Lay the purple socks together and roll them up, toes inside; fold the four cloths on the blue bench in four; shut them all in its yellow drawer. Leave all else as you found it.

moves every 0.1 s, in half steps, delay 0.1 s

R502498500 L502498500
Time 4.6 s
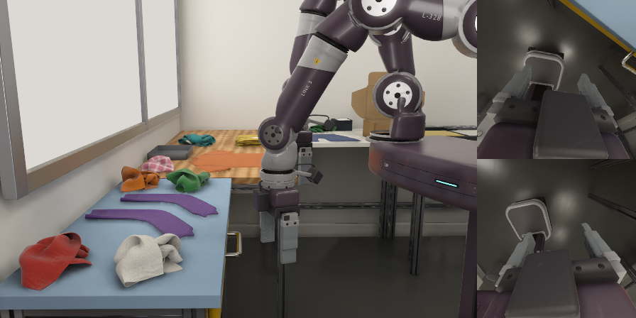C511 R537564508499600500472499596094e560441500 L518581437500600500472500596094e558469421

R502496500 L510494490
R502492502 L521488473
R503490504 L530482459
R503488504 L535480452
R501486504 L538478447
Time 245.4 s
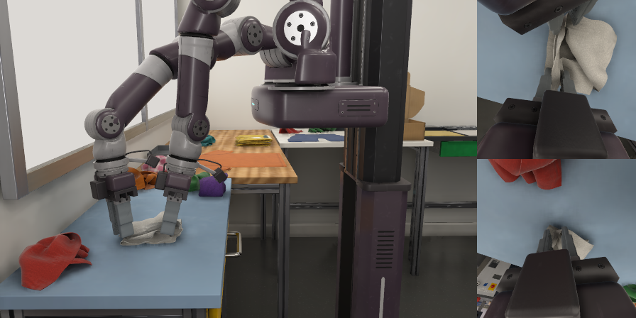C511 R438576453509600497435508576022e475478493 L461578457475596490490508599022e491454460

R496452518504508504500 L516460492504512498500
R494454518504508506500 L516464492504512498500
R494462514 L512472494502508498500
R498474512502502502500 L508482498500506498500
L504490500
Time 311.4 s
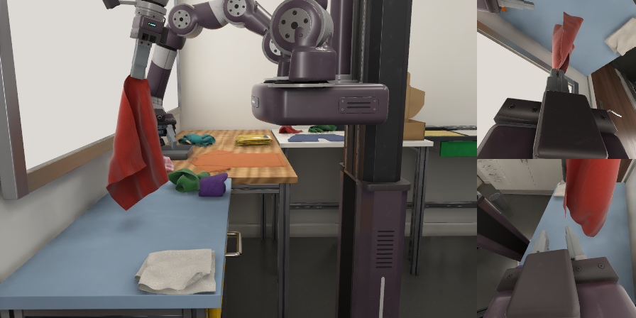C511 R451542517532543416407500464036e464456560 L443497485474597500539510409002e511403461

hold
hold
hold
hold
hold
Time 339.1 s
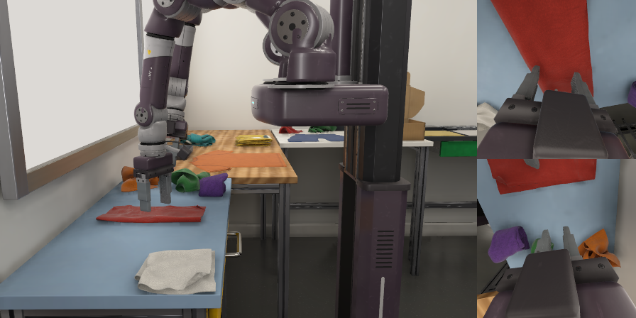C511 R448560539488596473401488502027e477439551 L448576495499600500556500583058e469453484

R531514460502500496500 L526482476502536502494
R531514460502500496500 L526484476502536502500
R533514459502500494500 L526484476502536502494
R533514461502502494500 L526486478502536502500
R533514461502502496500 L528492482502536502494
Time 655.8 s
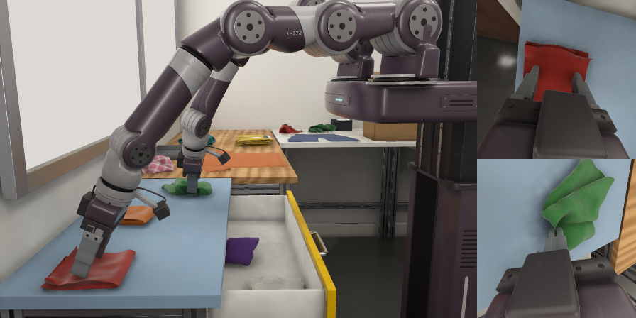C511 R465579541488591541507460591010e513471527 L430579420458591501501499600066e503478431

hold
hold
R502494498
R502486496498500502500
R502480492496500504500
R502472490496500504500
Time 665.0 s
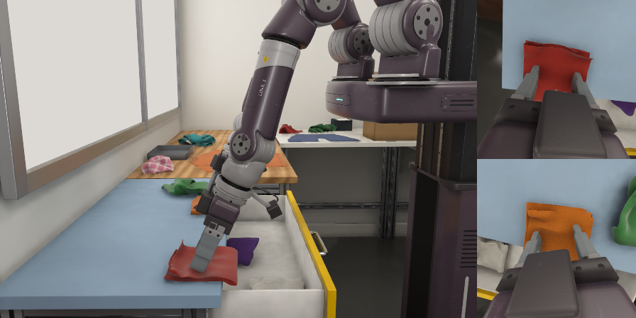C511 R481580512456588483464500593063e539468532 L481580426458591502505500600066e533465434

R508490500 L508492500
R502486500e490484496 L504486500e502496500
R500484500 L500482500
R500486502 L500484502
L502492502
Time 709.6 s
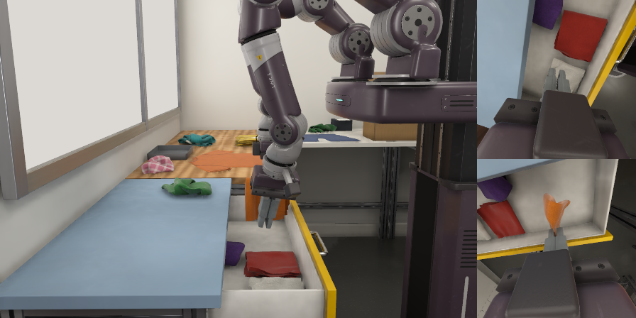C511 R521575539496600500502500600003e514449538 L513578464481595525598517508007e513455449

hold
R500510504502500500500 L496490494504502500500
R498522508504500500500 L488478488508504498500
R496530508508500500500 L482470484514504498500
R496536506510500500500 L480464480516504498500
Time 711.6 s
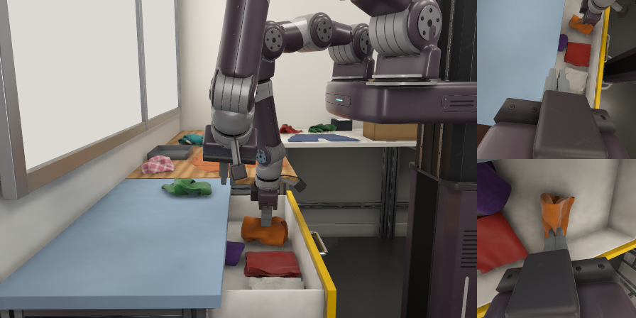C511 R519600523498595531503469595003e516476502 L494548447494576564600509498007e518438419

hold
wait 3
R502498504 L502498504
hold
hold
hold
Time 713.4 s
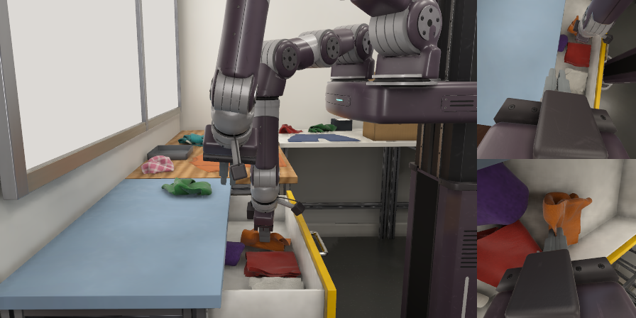C511 R517608512504589546516454587003e524489492 L494548447494576564600509499007e517438419

R502504494
R502500500500502500500
hold
hold
hold
R500500500502504500500
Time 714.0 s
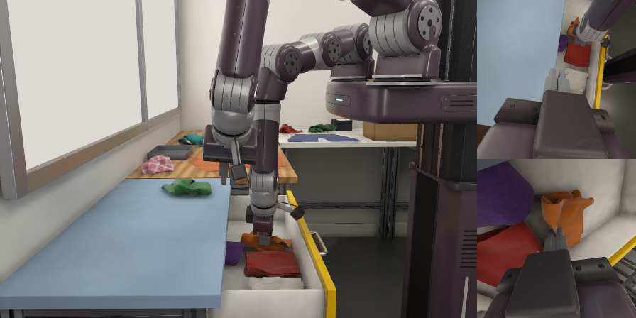C511 R517609511505588547517453587003e524490492 L494548447494576564600509499007e517438419

R500502498502508502500
R502502496502512502500
R502502494502514502500
R500502494502516502500
R500502496502514502500
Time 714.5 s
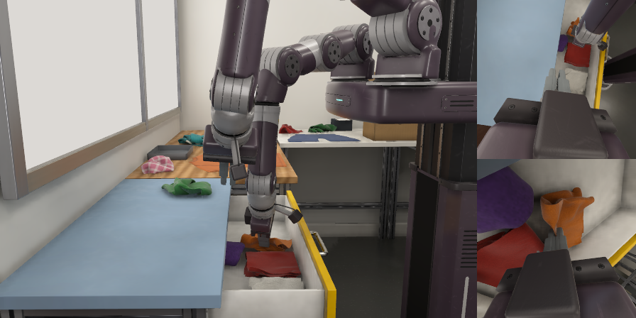C511 R517610509508587548525452584003e525492493 L494548447494576564600509499007e517438419

R500502496500512502500
R500502498500510502500
hold
hold
hold
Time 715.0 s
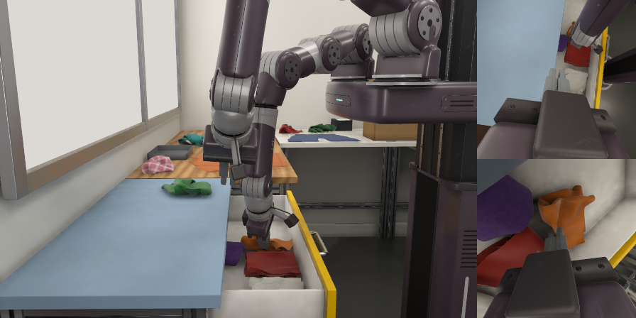C511 R517610509511587548533451581003e524493493 L494548447494576564600509499007e517438419

R502498500500500502517
hold
R500498502500500500500
hold
R500492498
R500480490
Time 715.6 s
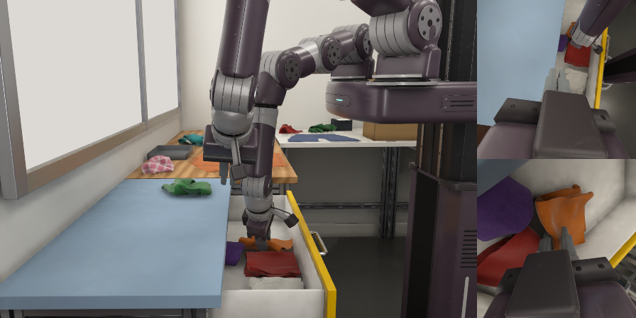C511 R517610508511587548533451581020e524493493 L494548447494576564600509499007e517438419

R498464486498498502500
R498452488494496502500
R498446496488492504500
R500444508480486508500
R502444516476484510500
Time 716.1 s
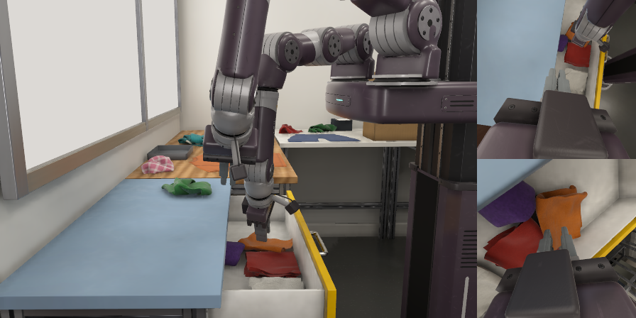C511 R516601505507590544531456584020e524481491 L494548447494576565600509499007e517438419

R502446518476484510500
R500448520478484508500
R500448524480484506500
R501450528480482506500
R501452530480482508500e515446566 Le498500500
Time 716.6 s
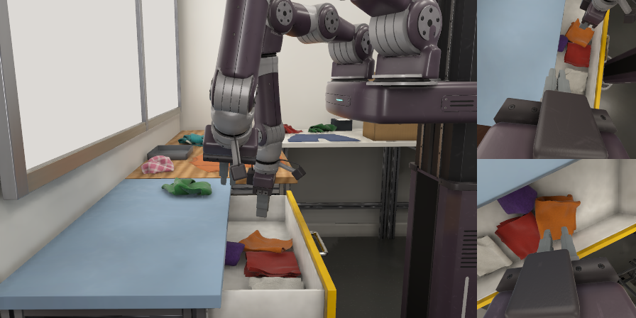C511 R515585511493597522518480596020e521457501 L494548447494576565600509498007e517438419

R501452530480482508500e527448576 Le496500500
R501450532482484508500e529450577 Le498500498
R499456528484486506500
R498468520488488504500
R500480512492492504500
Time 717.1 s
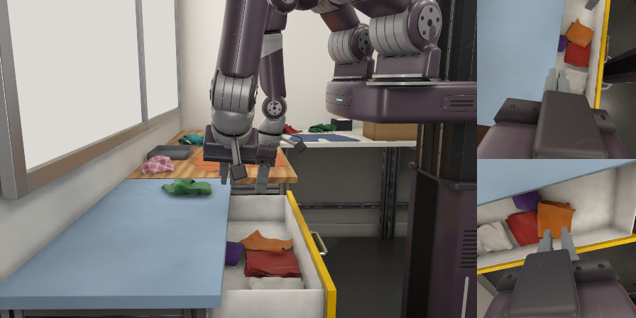C511 R514572518483599503504498600020e528445519 L494548447494576565600509498007e517438419

hold
hold
hold
R502498502
R502498504
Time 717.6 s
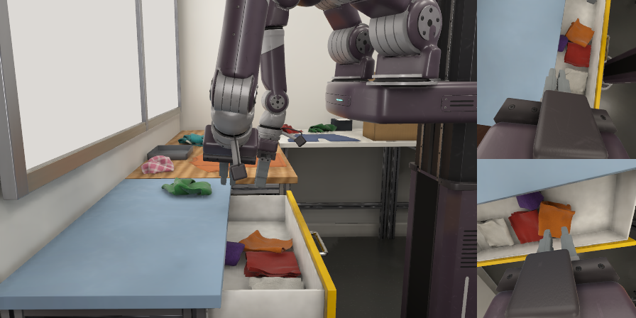C511 R514570519482598500502500600020e529444521 L494548447494576565600509499007e517438419

R492496520500506496500
R479492538498512492500
R467488557496520488500
R459484571494524486500
R455484577494526486500
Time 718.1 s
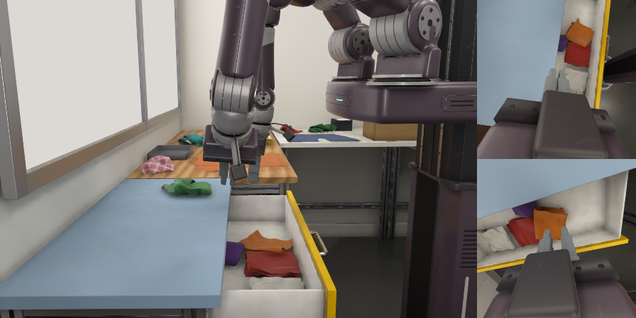C511 R508568528489599500513502599020e526443529 L494548447494576565600509499007e517438419

R455484577496528486500
R453492575498528488500
R445500573500530490500
R437506569502532494500
R435510567502532498500
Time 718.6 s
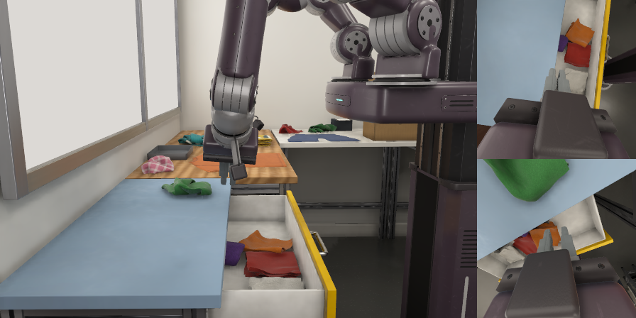C511 R494566549500600497539503592020e520443548 L494548447494576564600509499007e517438419

R433512565504532500500
R433512563504532500500
R447510551504526500500
R463506537504518502500
R480502518
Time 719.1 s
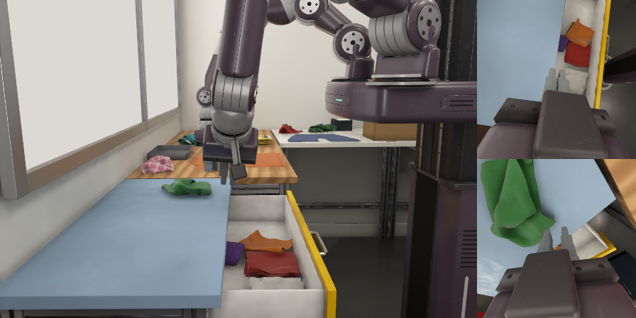C511 R477570565501600499563500577020e513453559 L494548447494576564600509499007e517438419

hold
hold
R502498500500500500500
hold
hold
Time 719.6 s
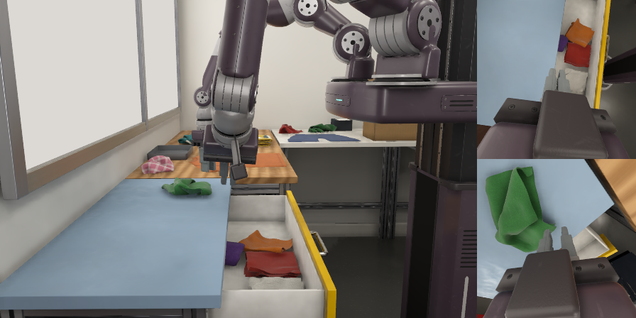C511 R476570566501600500564500577020e513454559 L494548447494576564600509499007e517438419

R502500500
hold
hold
R502500498
hold
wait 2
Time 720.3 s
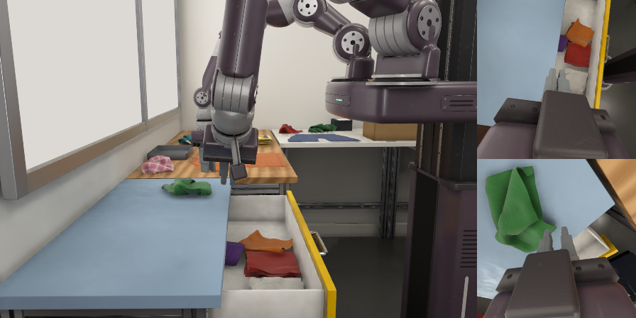C511 R476570566501600500564500577020e513454559 L494548447494576564600509499007e517438419

R490496506500494504500
R480496512502486506500
R470496517502478508500
R462496521504472510500
R460494523504470512500
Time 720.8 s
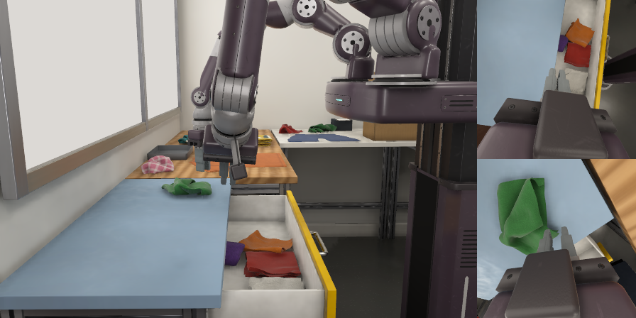C511 R469569569495600501551501586020e512455560 L494548447494576564600509499007e517438419

R460494523504470512500
R462494521504472510500
R462494523502472510500
R460494523502470512500
R460494523504470512500
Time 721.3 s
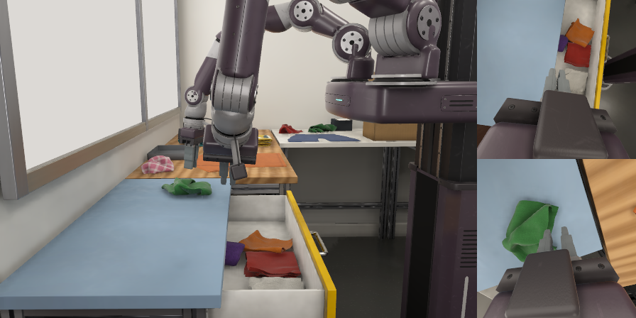C511 R458568575485599502525502597020e511459563 L494548447494576564600509499007e517438419

R462494523504472512500
R462494521504474512500
R472496517502478508500
R480496512502484506500
hold
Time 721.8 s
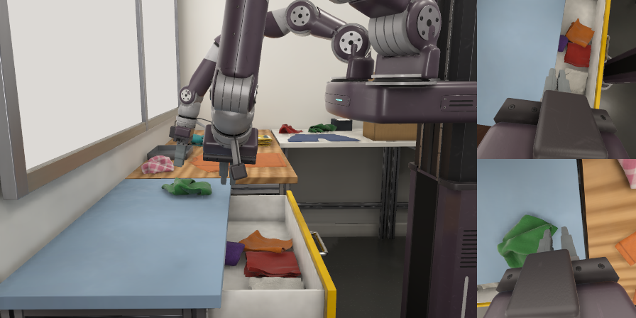C511 R449567580477597500503500600020e511463566 L494548447494576564600509499007e517438419

hold
R502498500
hold
R502498500500498500514
R508498496500492500500
R512496494500484500500
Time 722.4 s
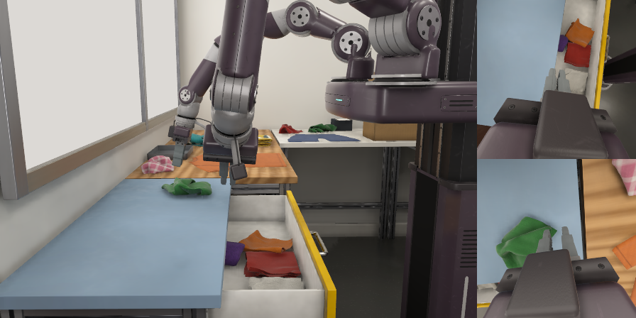C511 R449567580476597500501500600034e511462566 L494548447494576564600509499007e517438419

R516496492500476498500
R520496490500470498500
R522496490500468498500
R522494490500466498500
R522494490500466498500
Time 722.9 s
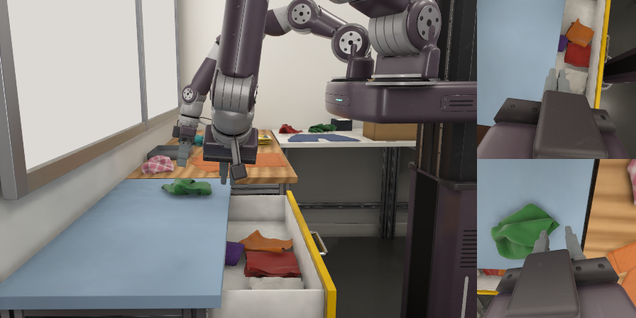C511 R453567578478597495475500597034e512460567 L494548447494576564600509499007e517438419

R522494490500468496500
R522496488502468496500
R522496488502468498500
R524496488500468498500
R522496490500468496500
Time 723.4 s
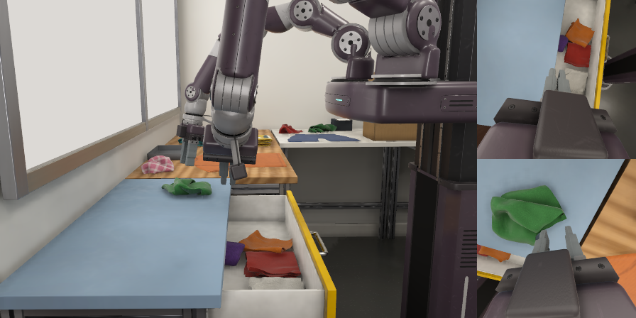C511 R459566574483598490447499585034e514458567 L494548447494576564600509499007e517438419

R520496490500468498500
R520500488500468498500
R522502486500468498500
R522502486498466500500
R520504486498468500500
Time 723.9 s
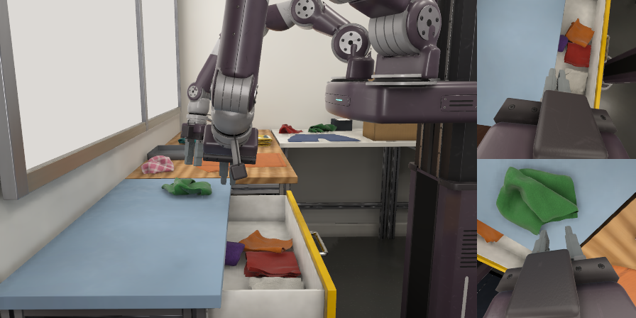C511 R464566571489598486423500564034e514457566 L494548447494576564600509499007e517438419

R520506486498468500500
R520506486498468500500
R520506486498468502500
R520506486498468502500
R520504486498468500500
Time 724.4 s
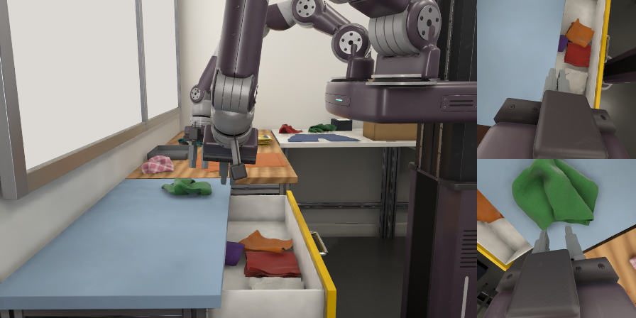C511 R468568567493598482409500540034e515457566 L494548447494576564600509499007e517438419

R520504484498468500500
R520506484498466500500
R520506486498466500500
R520504486498470500500
R516504490498476500500
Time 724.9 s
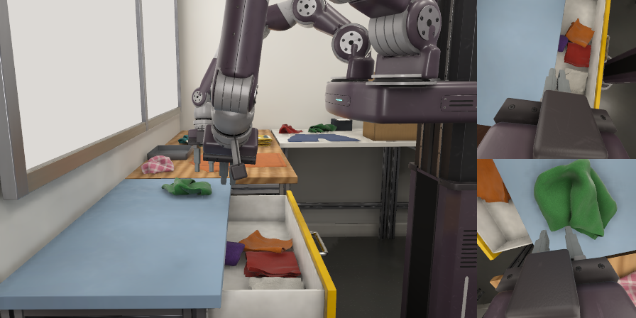C511 R474570563499598479400501507034e515458564 L494548447494576564600509499007e517438419

R512502492500482500500
hold
hold
hold
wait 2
R502498502
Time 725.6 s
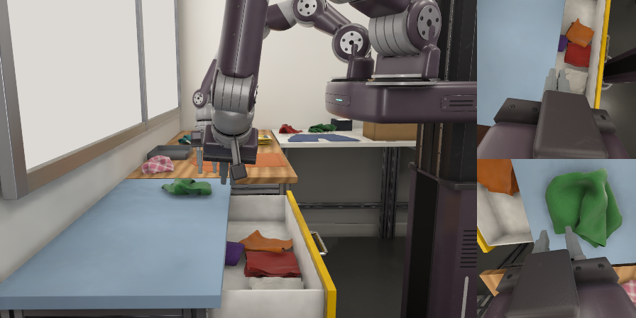C511 R475571561501598479400501497034e515458563 L494548447494576564600509499007e517438419

hold
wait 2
R502508500504498504494
R500520498512496506500
R500530496518494508500
R500534494520494510500 L502498500
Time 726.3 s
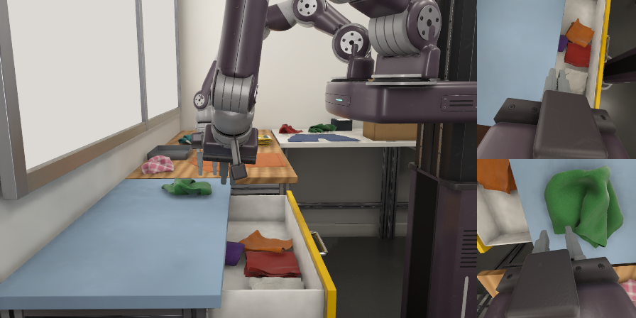C511 R475574561499599485400498495034e514460561 L494548447494576564600509499007e517438419

R502528496516496510500
R502518498512496506500
R502508500
R502502500502500502500
hold
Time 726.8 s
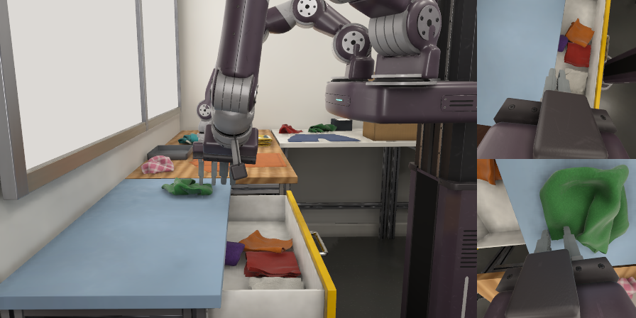C511 R475580560494600496401494491028e514462557 L494548447494576564600509499007e517438419

hold
hold
hold
R502506500
R502514500
R502510500500502498500
